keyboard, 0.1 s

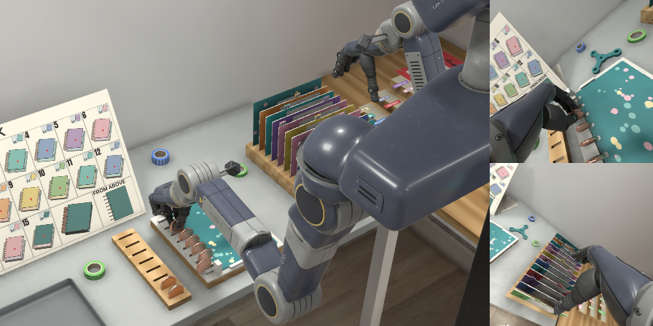R 267 922 1446, 0 100 0, -59 0 81, 96, tips 15 -12 123, 21 106 124, 4 106 125, -13 107 122, -28 104 102. L -112 1189 1289, 0 100 0, 59 0 -81, 0, tips 14 -40 124, 23 -55 125, 6 -55 125, -10 -42 56, -22 -42 51. Base. Camera 2049, 2 62 78, 100 -3 0

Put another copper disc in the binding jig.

-
